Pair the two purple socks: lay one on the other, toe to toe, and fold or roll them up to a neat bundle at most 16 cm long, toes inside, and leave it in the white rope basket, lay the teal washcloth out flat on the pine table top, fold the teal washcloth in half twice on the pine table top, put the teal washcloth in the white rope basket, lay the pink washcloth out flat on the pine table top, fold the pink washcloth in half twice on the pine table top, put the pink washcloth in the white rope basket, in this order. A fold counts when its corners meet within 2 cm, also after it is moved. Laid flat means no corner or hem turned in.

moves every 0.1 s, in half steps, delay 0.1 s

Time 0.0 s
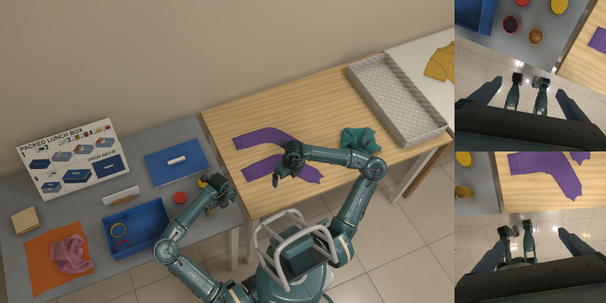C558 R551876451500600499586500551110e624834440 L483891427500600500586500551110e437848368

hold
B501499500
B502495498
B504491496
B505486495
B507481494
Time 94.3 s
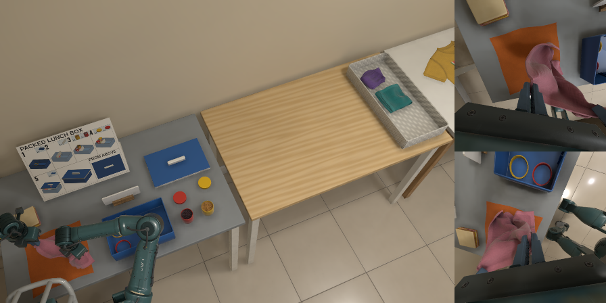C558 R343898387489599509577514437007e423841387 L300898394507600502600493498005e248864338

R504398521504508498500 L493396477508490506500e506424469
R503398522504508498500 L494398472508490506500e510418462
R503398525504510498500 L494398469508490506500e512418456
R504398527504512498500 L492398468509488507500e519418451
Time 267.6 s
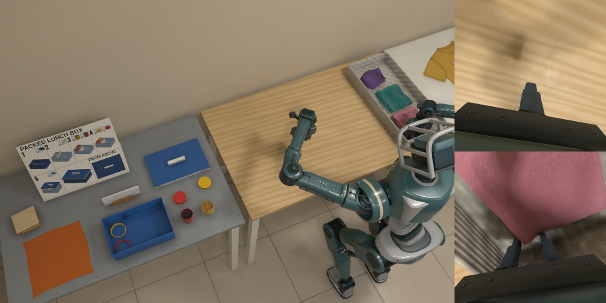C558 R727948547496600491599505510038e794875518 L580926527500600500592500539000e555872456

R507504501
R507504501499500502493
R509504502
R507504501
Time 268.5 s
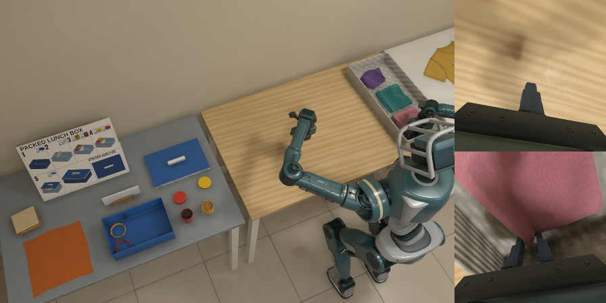C558 R729948547495599491599506511026e795876517 L580926527500600500592500539000e555872456

R497484500500500500500
R499464502
R499448502
R498442503500500500509
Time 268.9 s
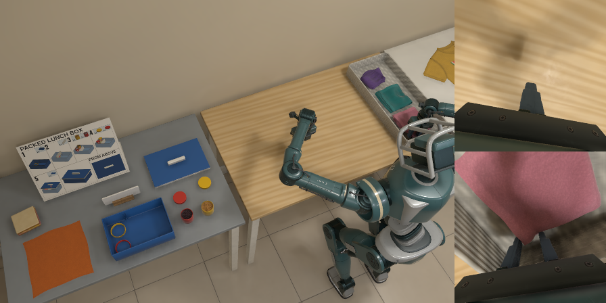C558 R728943547495599491599505510035e795875517 L580926527500600500592500539000e555872456

R497438508
R494432513501496498534
R498432534505482497500
R502438555511466496540
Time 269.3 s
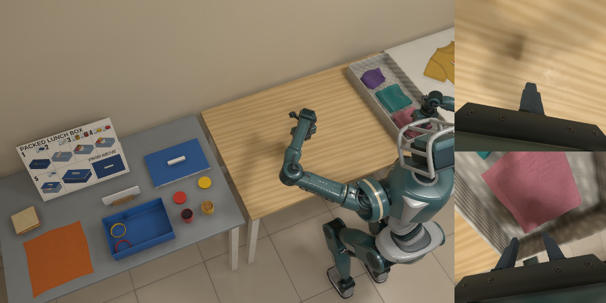C558 R727929550496600492599505513057e794872518 L580926527500600500592500539000e555872456

R504450559512462497538
R504464549511468496500
R505478529507480498500
hold
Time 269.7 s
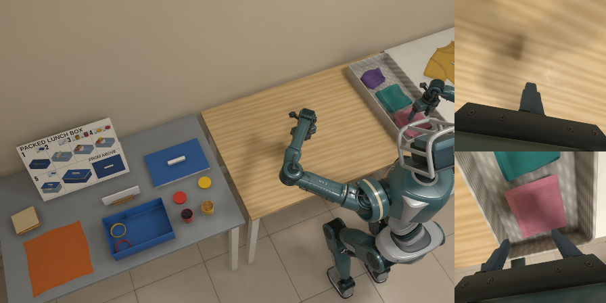C558 R728920561500600499593500537093e791868521 L580926527500600500592500539000e555872456

hold
hold
hold
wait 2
R481484492500500500494
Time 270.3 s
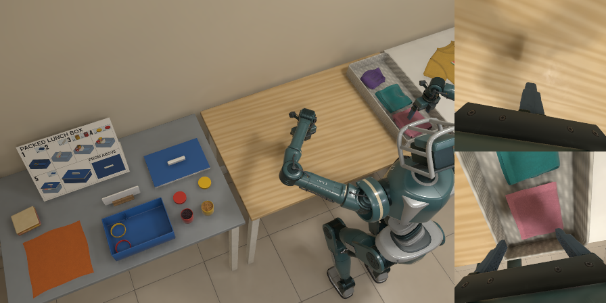C558 R729919561500600500593500538100e791868520 L580926527500600500592500539000e555872456

R461464485500500500485
R445446476
R437440470500500500487e461456523
R434436468e457450522
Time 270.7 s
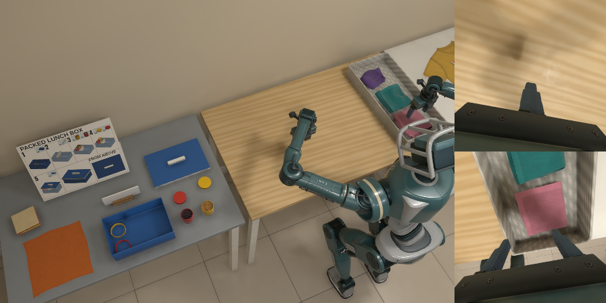C558 R720911558500600500593500538081e785862525 L580926527500600500592500539000e555873456

R438438469500500500494e454450520
R449450475
R459462480
R477478490
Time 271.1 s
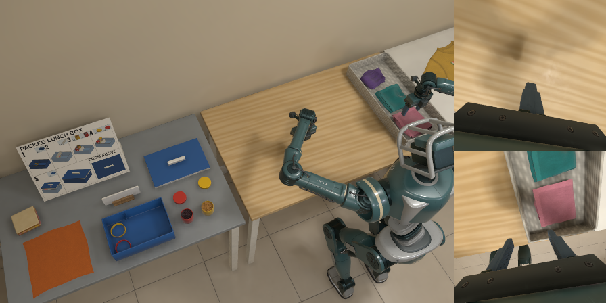C558 R708900552500600500593500538070e778854528 L580926527500600500592500539000e555872456

R492492497500500500500
hold
hold
L506480489500500500515
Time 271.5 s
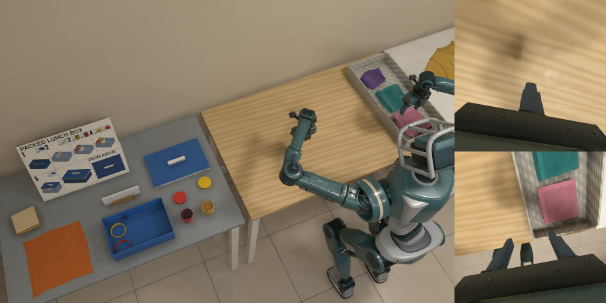C558 R706898551500600500593500538070e777853528 L580926527500600500592500539000e555872456

L513458474500500500537
R500500500 L520438462
L522430456500502500540
L525426453500502500540
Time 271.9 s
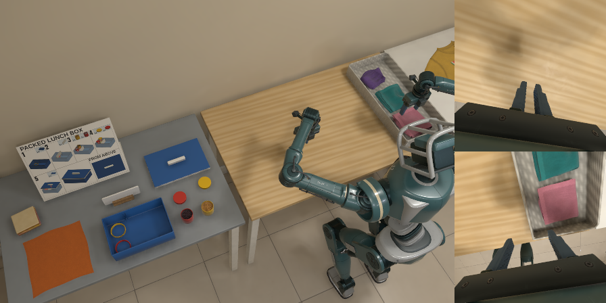C558 R706898551500600500593500538070e777853528 L584915520500600500592500539025e554869451

L522428453500502500540
L517440462500502500536
L514456473
L510476485498500499500
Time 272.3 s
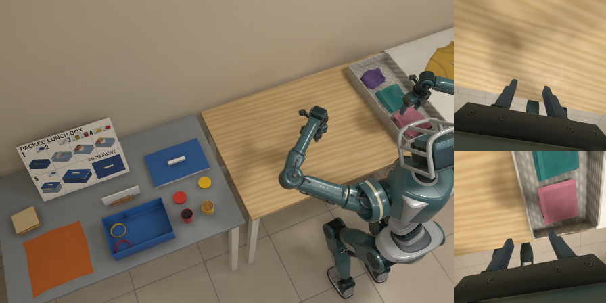C558 R706898551500600500593500538070e777853528 L587902512500600501593500537061e553865446

hold
hold
hold
hold
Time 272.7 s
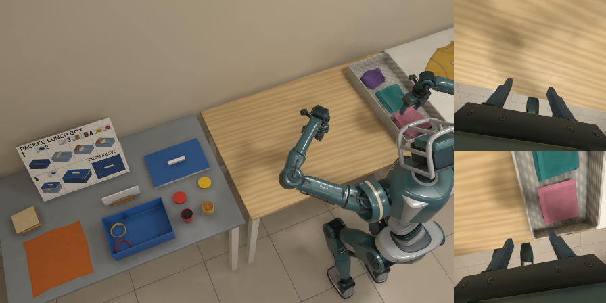C558 R706898551500600500593500538070e777853528 L588901511500600500593500538070e553865446

hold
hold
hold
hold
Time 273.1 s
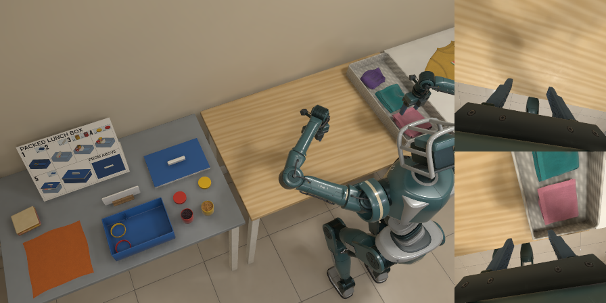C558 R706898551500600500593500538070e777853528 L588901511500600500593500538070e553865446

hold
hold
hold
hold
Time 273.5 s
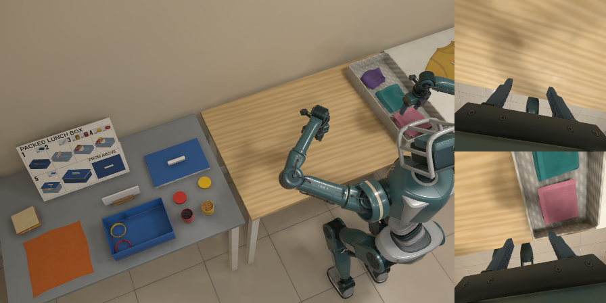C558 R706898551500600500593500538070e777853528 L588901511500600500593500538070e553865446

done
